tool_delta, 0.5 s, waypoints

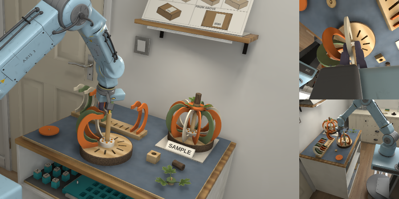R -132 451 1053, -12 97 20, 85 0 53, 13. Base. Camera 610, 4 34 94, 99 -12 0

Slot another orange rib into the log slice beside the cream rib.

R500499498 B500500500
